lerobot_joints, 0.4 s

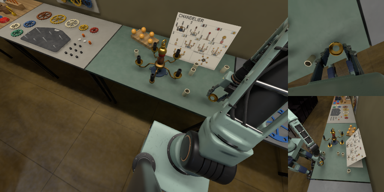R joints -5 29 -26 121 21 34 -23, 419 -120 91, 0 -1 -100, -21 -98 1, 56. Torso joints 368. Base. Camera -24 161 682, 40 18 -90, 42 -91 0
{"j1.pos": -4.9, "j2.pos": 28.9, "j3.pos": -25.6, "j4.pos": 121.3, "j5.pos": 21.4, "j6.pos": 33.9, "j7.pos": -23.4, "grip.pos": 41, "t1.pos": 367.7, "forward.pos": 0.0, "left.pos": 0.0, "turn_left.pos": 0.0}

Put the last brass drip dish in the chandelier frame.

{"j1.pos": -18.2, "j2.pos": 22.0, "j3.pos": -24.8, "j4.pos": 124.7, "j5.pos": 15.9, "j6.pos": 36.2, "j7.pos": -16.8, "grip.pos": 37, "t1.pos": 368.1, "forward.pos": 0.0, "left.pos": 0.0, "turn_left.pos": 0.0}
